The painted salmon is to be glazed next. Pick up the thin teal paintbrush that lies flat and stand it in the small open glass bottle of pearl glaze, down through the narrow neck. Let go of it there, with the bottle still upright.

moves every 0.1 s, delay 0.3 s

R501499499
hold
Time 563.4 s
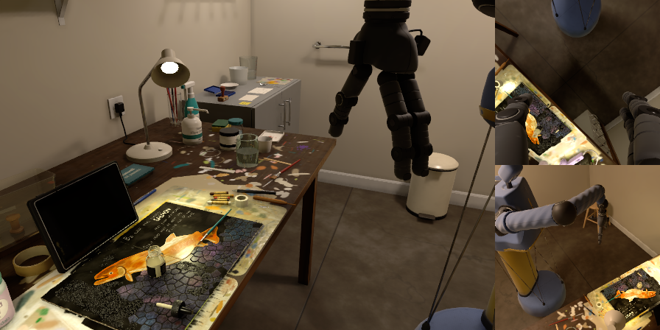C524 R549552384500600500536500407152t500408677i515590678m485590678e539437488

R502499500
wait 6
R501499500t500501500i500499500m500499500
R498501503t500509500i500491500m500491500e500499503
R494504507t500512500i500488500m500488500e502494505
R487508515500499500500t500511499i500489499m500489499e502491512
R480512523500498500500t500508499i500490499m500490499e498499520
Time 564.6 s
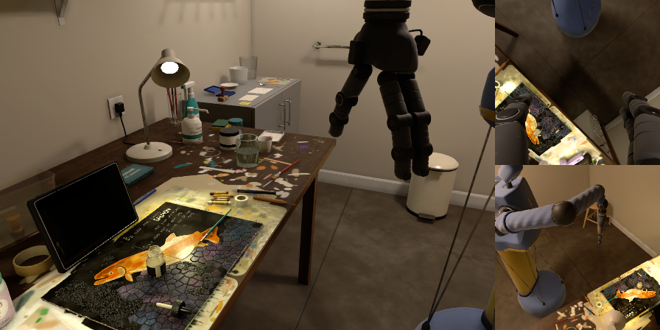C524 R549552384500600500536500407152t500408677i515590678m485590678e539437488

R474515529500495500500t500506500i500489500m500489500e494507527
R470518534500492500500t500506500i500488500m500488500e493511530
R468517535500489501500t500506500i500488500m500488500e494509531
R469516535500488501500t500507500i500488500m500488500e494512532
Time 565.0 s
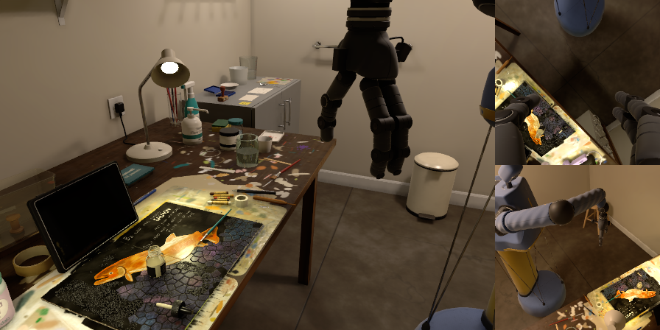C524 R543556390501600500537500407130t500423677i515575678m485575678e539434493

R469514535500489501500t500508500i500488500m500488500e493517532
R469515536500489501500t500509500i500488500m500488500
R468515536500488501500t500509500i500488497m500488497
R469516535500488501500t500509500i500488491m500488491
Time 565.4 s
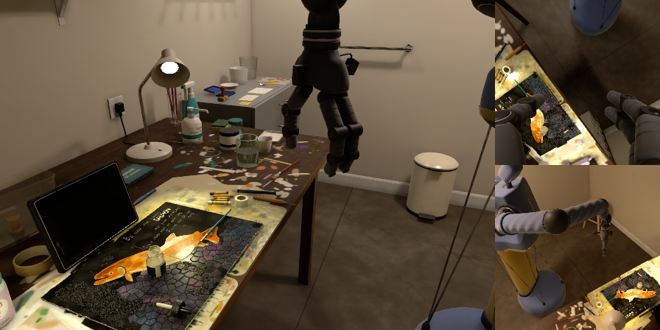C524 R529564405501600500551500414107t500431677i515560678m485560678e537438507

R469516534501488501500t500509500i500487485m500487485e499509523
R469517535501487501500t500510500i500488486m500488486e499509521
R470518534500487501500t500511494i500489491m500489491e499510520
R470521534500487501500t500512489i500490496m500490496e497518522
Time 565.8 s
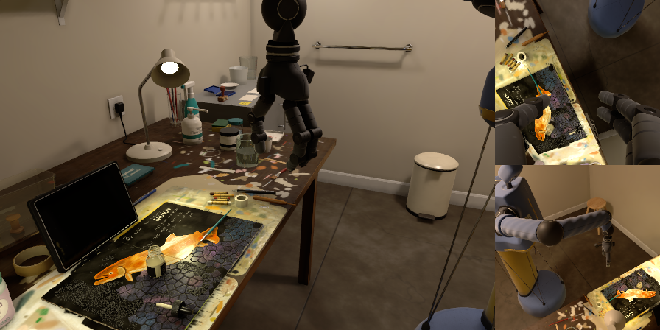C524 R515571421500600500565500424080t500441677i515544674m485544674e535444520

R471523532500486501500t500512485i500489499m500489499e496523521
R472527531500486501500t500512488i500495500m500495500e494534522
R475531529501486501500t500510493i500495500m500495500e494534518
R478535526501487501500t500507497i500496500m500496500e495528511
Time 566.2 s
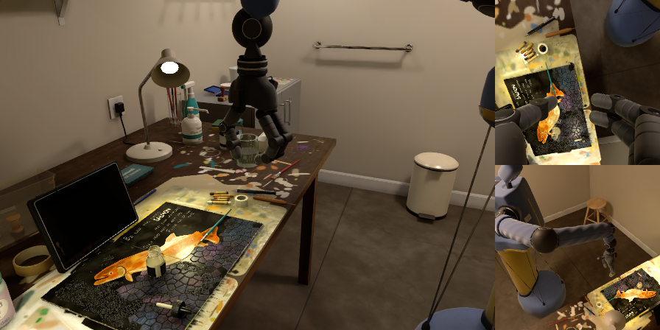C524 R502580435500600500578500438050t500456671i515529660m485529660e535448530

R481538522500491501500t500505499e495524505
R485541517500496501500t500505500e494534506
R489541513t500507500e494541508
R493540509500500501500
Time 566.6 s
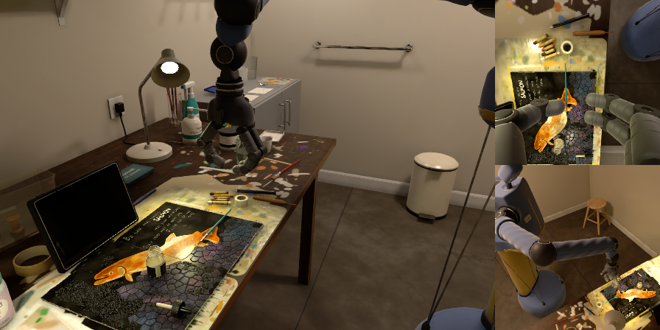C524 R490593448500600500590500456029t500470659i515521660m485521660e533460537

R497533505t500501500
R500526502t500501499i500498499m500498499
R501517500t500502500i500500501m500500501
R501509499t500502500i500499500m500499500
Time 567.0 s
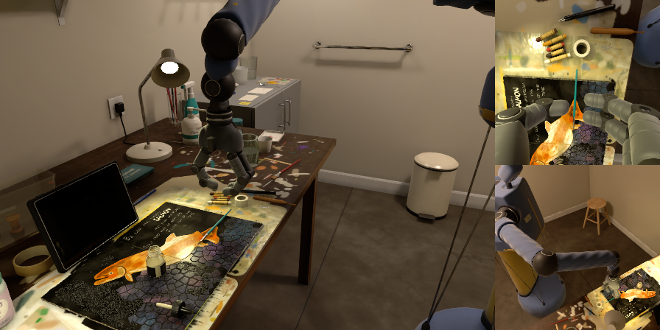C524 R484611454500600500591500459020t500477659i515519660m485519660e531474539

R501503499i500501500m500501500
Rt500501500
hold
R501498500
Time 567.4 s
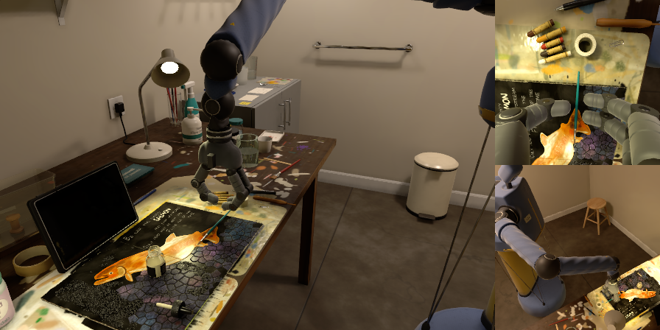C524 R484620455500600500591500459018t500478658i515519660m485519660e530479538

hold
hold
R502498499
R502497499
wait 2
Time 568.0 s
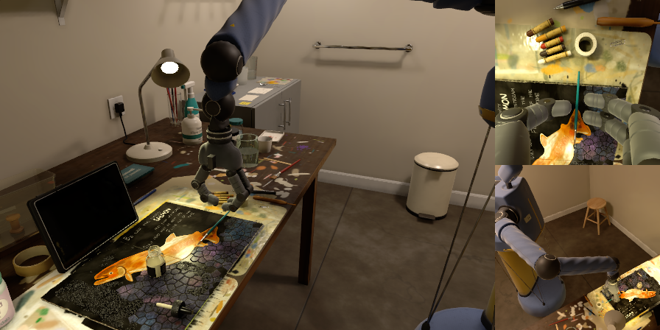C524 R484621455500600500591500459018t500479658i515520660m485520660e530480538

hold
R500498495
R498501491
R497511488
R497520488500499500500
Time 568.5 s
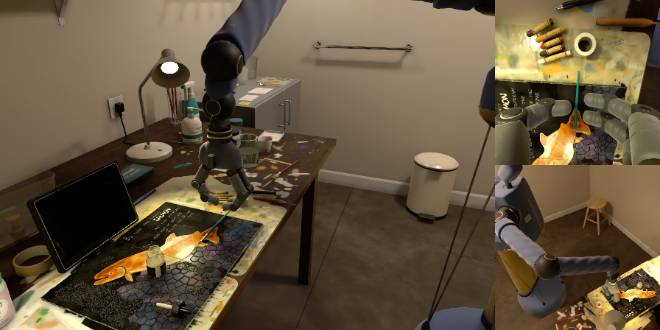C524 R484620455500600500591500459018t500479658i515520660m485520660e530479538

R498519491
R500512496
R501504499
hold
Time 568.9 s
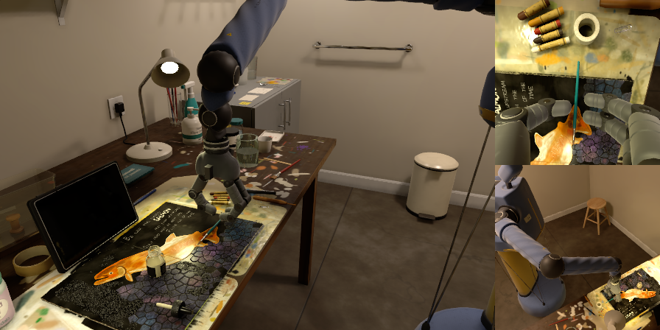C524 R482626450500600500592500460018t500479658i515520660m485520660e529483533

R501498500
hold
hold
R501501500
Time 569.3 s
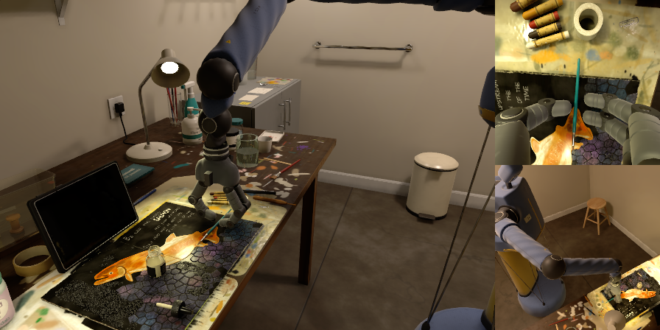C524 R482629450500600500592500460018t500479658i515520660m485520660e528485531

R501502500
R501503500e499502494
R500502500500501500500e499502495
R501502500
R501503500
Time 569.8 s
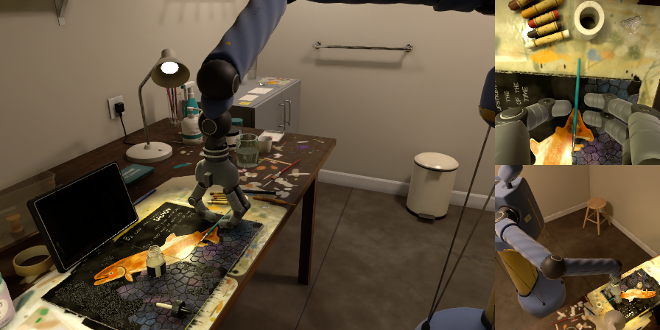C524 R482630450500600500592500460018t500479658i515520660m485520660e528486531

R502504499
R501498500i500500501
Rt500500501m500500501
hold
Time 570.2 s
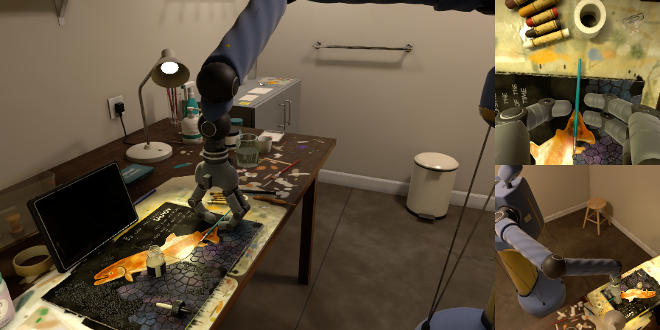C524 R482631450500600500591500459018t500479658i515520659m485520659e528486531

hold
R502499499
hold
Rt500505500i500495500m500495500
hold
Ri500495500m500495500
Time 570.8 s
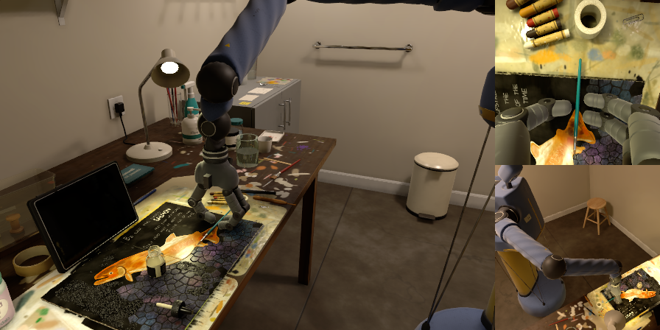C524 R482631450500600500591500459017t500479659i515519660m485519660e528486531

Rt500503500i500495500m500495500
Rt500503500i500495500m500495500
Rt500504500i500495500m500495500
Rt500504500i500495500m500495500
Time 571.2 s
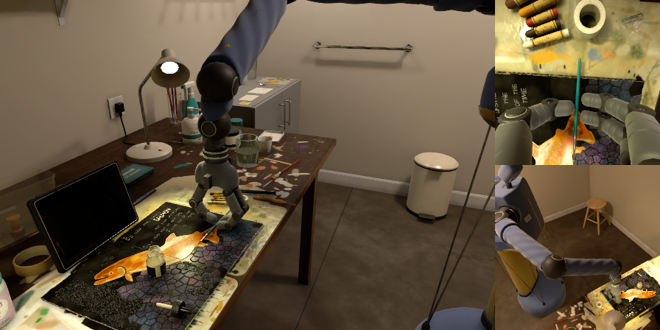C524 R482631450500600500591500459008t500484659i515515660m485515660e528486531

Rt500499500i500501500m500499500
Rt500500499i500500499m500499499
Rt500502498i500499499
hold
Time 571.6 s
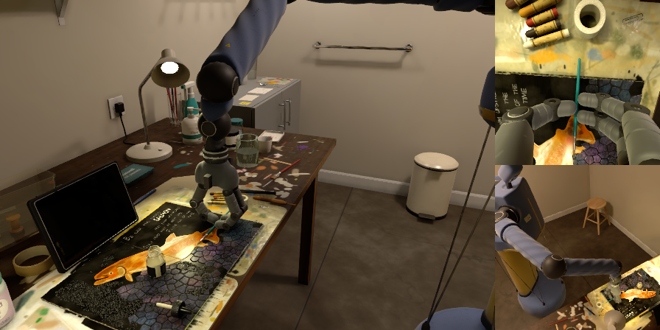C524 R482631450500600500591500459001t500487659i515510660m485510660e528486531

Ri500498499m500498499
hold
hold
R501495499
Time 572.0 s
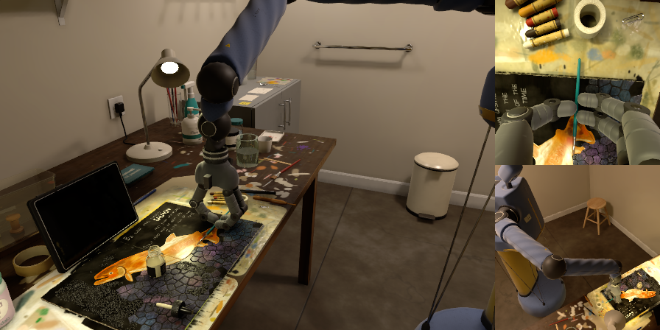C524 R482631450500600500591500459000t500487658i515510659m485509660e528486531

R501491499
R501483499
R500476498
R498466495500498501500
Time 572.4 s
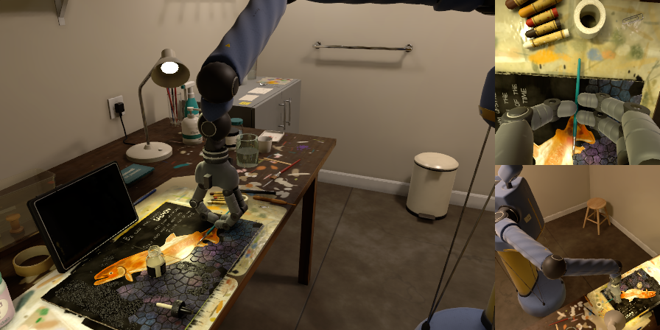C524 R482631450500600500591500459000t500487658i515509659m485509660e528486531

R496461492500494503500e502477499
R494457488500485509500
R493458485501477514500
R492462483503474517500e503486505
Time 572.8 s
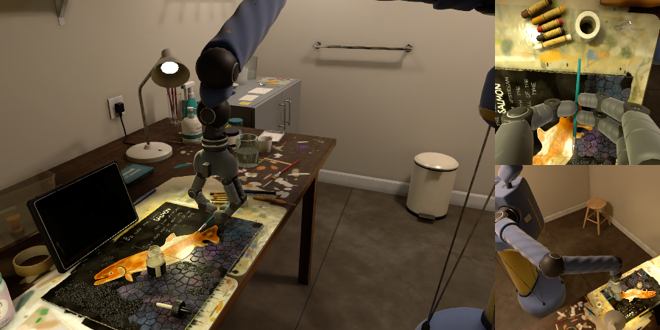C524 R481621449499600500592500460000t500487658i515509659m485509659e529481532

R490465481504474519500e503489505
R488470481505474520500
R488472479507475520500
R488475477509476520500e499497492
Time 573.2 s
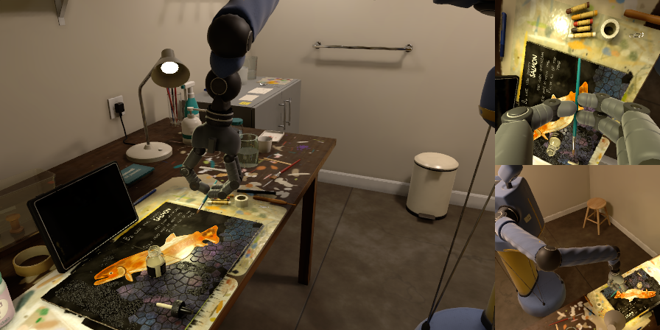C524 R478604443482598498598518488000t500487658i515509659m485509659e530469534

R487477476510476520500e498502491
R486480476512477520500
R486481475513478521500e497500481
R486484475515479521500e496508483
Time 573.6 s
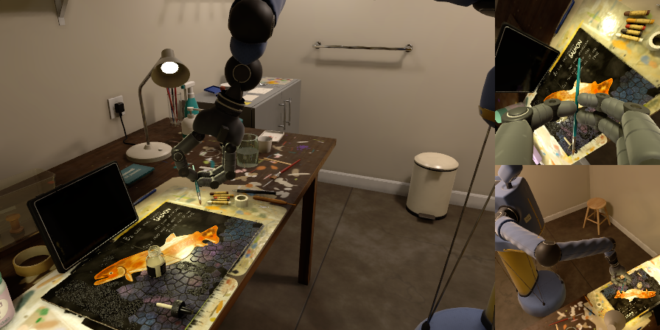C524 R471592434456590495586544526000t500487658i515509659m485509659e531463532

R486487476516480522500e494517482
R486490476517482522500e494518479
R487491477518483522500e494519478
R487494477520485522500e496517475
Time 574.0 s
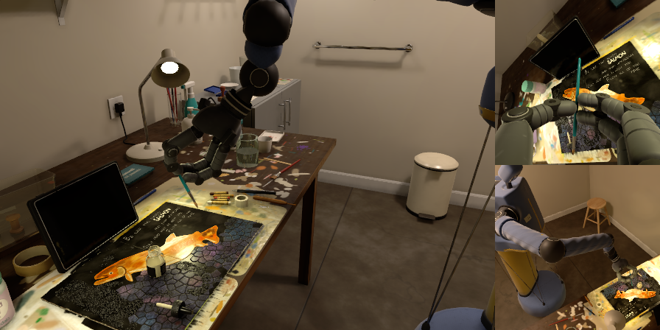C524 R464584424434575493556556561000t500487658i515509659m485509659e530463524

R487496479521486522500e495519473
R488498480521488522500e496519473
R490501482522489522500e497519473
R492503485521492521500e499512462
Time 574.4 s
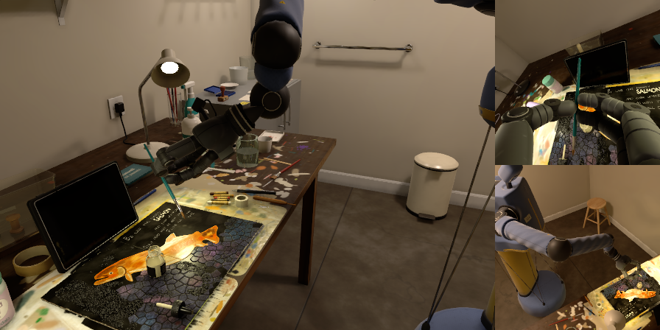C524 R457581414416553491521548585000t500487658i515509659m485509659e528469515

R493506487520494519500e503504453
R494506487516495516500e503502453
R495508490512497512500
R497509494507499507500
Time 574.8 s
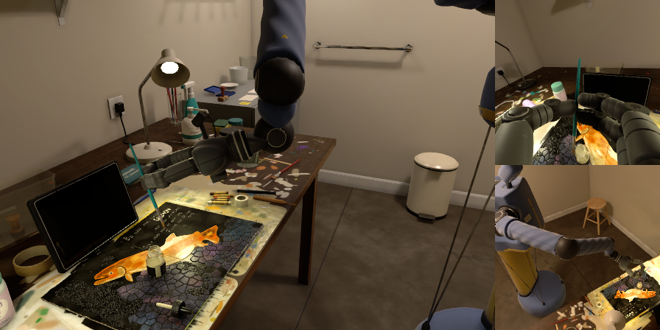C524 R451580407405529490496520598000t500487658i515509659m485509659e527475502

R499507497
R501504499
hold
hold
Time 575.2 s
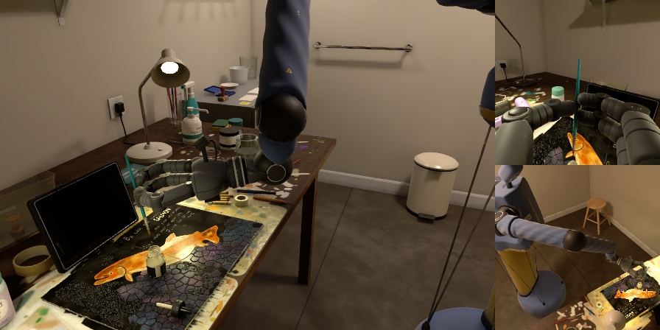C524 R449583403402515489489501599000t500487658i515509659m485509659e528477488

R502499499
hold
hold
R502499500
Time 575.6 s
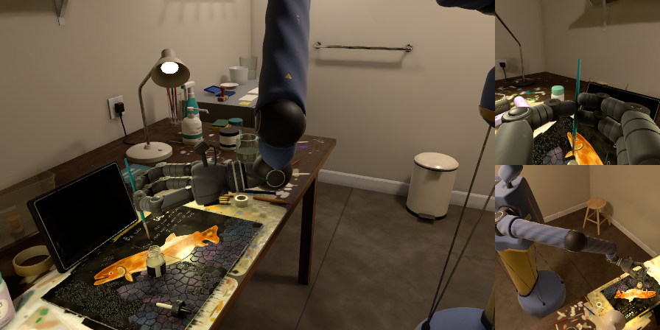C524 R448585402402514489489500599000t500487658i515509659m485509659e528478487

R502501500
R503504500
R504507500
R504511500
R504513500
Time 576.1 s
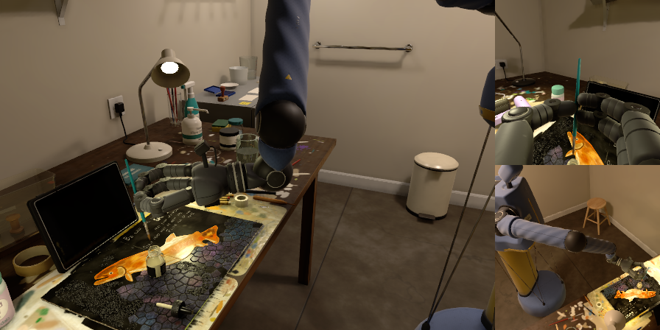C524 R448586402402514489489500599000t500487658i515509659m485509659e528479487

R504514500
R504515500
R504515499
R504514499
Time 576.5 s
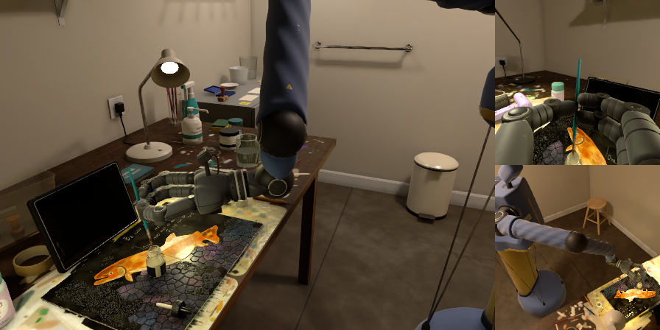C524 R449590403402514489489500599000t500487658i515509659m485509659e528482485

R504514500
R504514500
R503511500
R503508500
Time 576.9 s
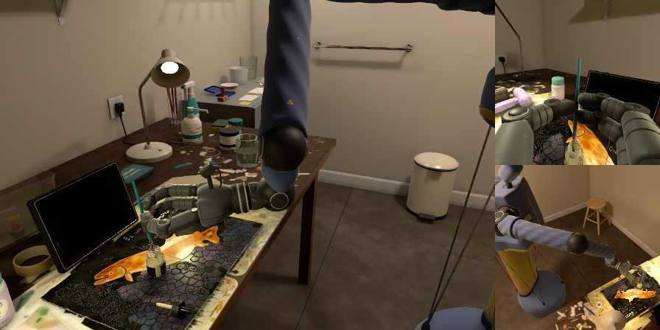C524 R450597403402514489489500599000t500487658i515509659m485509659e528487483

R502505500
R502503499
hold
hold
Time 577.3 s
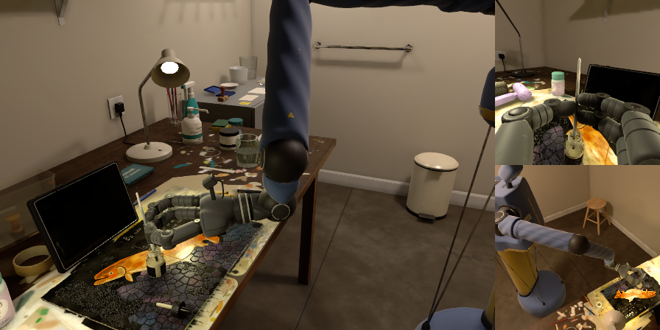C524 R451603403402514489489500599000t500487658i515509659m485509659e528490481

hold
Rt500501500m500499500
Rt500499500i500499500m500499500
Rt500498500i500502500m500502500
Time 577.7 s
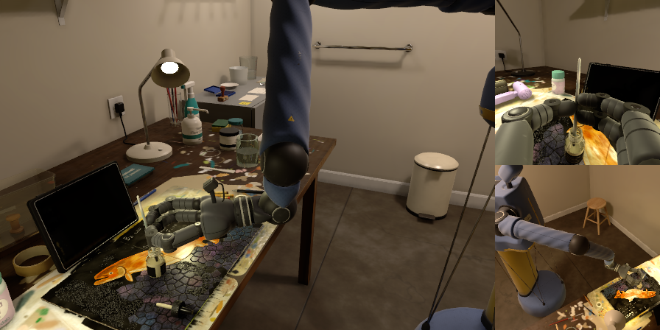C524 R451604403402514489489500599000t500487658i515509659m485509659e528491480

Rt500497500i500503500m500503500
Rt500496500i500506500m500506500
Rt500494500i500509500m500509500
Rt500495500m500508500
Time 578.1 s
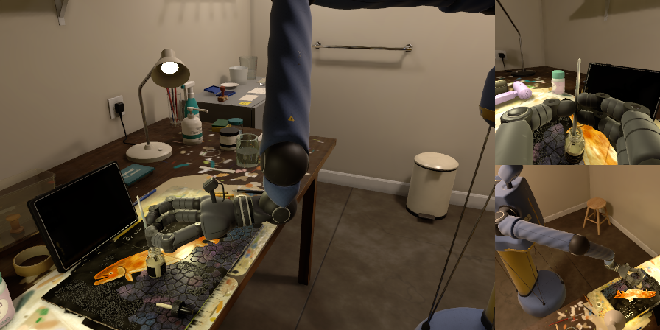C524 R451604403402514489489500599001t500486658i515509659m485509660e528491480

Ri500505501
hold
hold
R504498500t500492500i500508500m500507500
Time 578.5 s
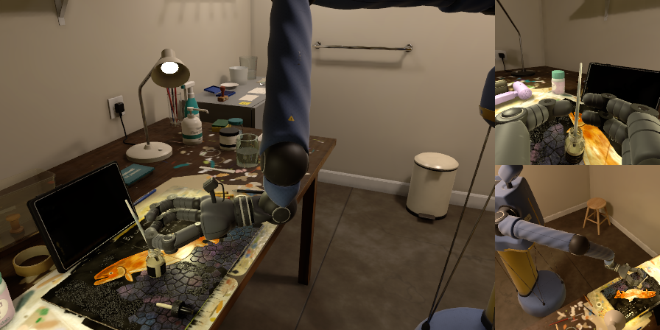C524 R451604403402514489489500599016t500480658i515518659m485518660e528491480

R507498500t500485501i500516501m500516501
R514496501500500499500t500485503i500515503m500515503
R522493503501500495500i500510502
R530489504501500491500i500504501
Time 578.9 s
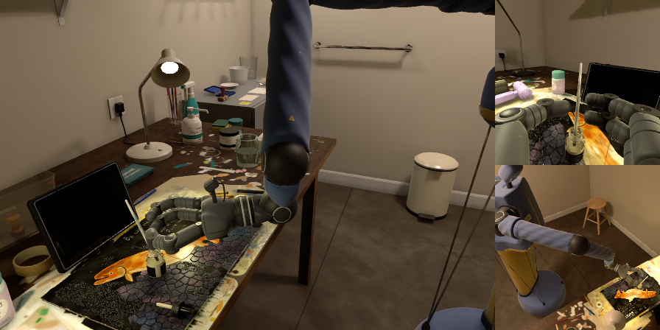C524 R452604403402514489489500599026t500475658i515523660m485523660e528491481

R534484504501500489500
R535481503502500488500
R534477502502500488500
R528479502501500490500
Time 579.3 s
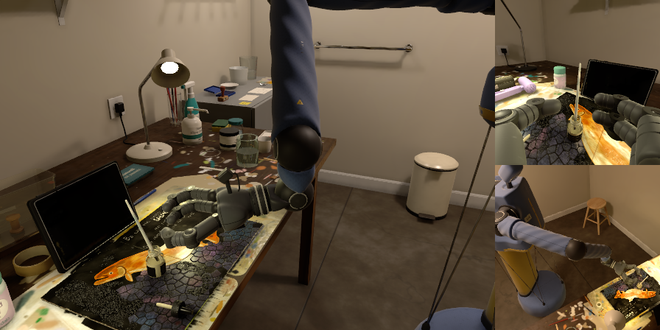C524 R462601404403523489489500599051t500462661i515536662m485536662e527491489

R519484501501501493500e500513516
R511490500e500510507
Re500504501
R502498499500500500500
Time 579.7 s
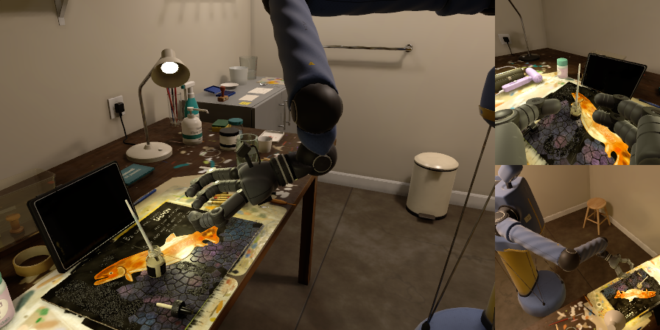C524 R473594405408538489488500599051t500462661i515536662m485536663e526496505

hold
hold
hold
hold
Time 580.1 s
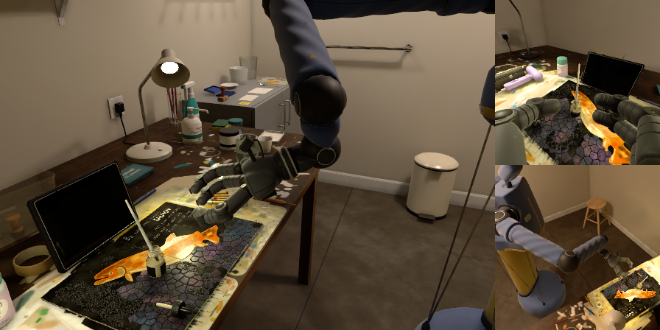C524 R476592406409541490489500599051t500462661i515536662m485536663e526498507

hold
R503498498
hold
R503498499
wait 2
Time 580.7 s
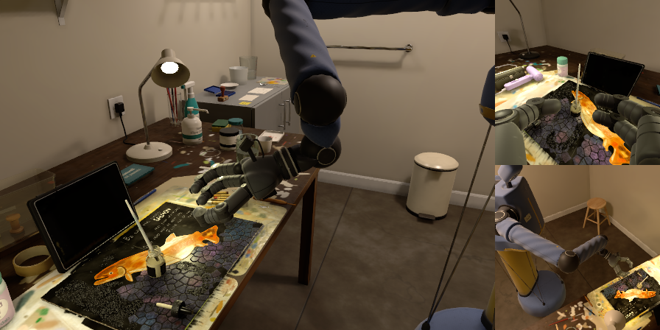C524 R476592405409541490489500599051t500462661i515536662m485536663e526498507

hold
hold
hold
hold
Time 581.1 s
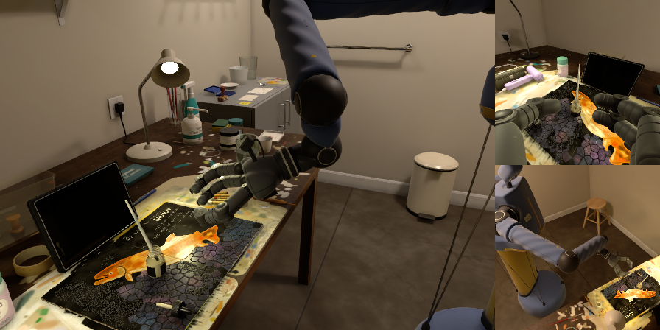C524 R476592405409541490489500599051t500462661i515536662m485536663e526499507

hold
hold
hold
hold
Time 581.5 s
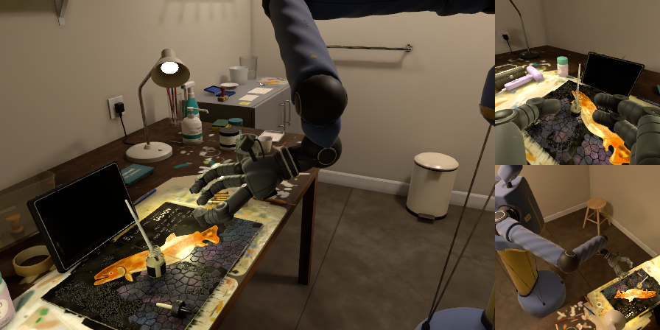C524 R476592405409541490489500599051t500462661i515536662m485536663e526499507

done
